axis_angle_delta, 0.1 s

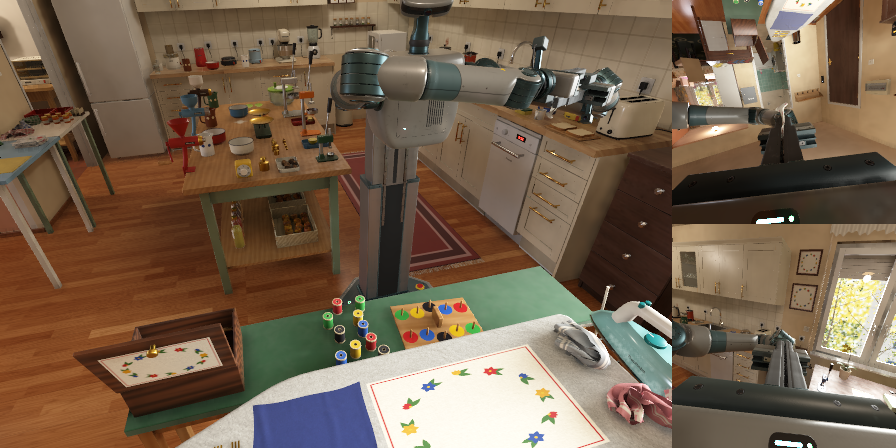R 465 237 1440, -34 94 -1, 94 34 0, 2. L 491 165 1384, 35 -94 -2, 94 35 0, 2. Base. Camera 1242 -607 1633, -82 21 -54, 27 96 -3

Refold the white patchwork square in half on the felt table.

right position: 0.0 0.0 0.8; rotation: 0.96 0.27 0.00 0.6; gripper: 0.0
left position: 0.0 -0.1 -0.3; rotation: -0.98 -0.20 -0.05 1.1; gripper: 0.3
base: 0.0 0.0 0.0
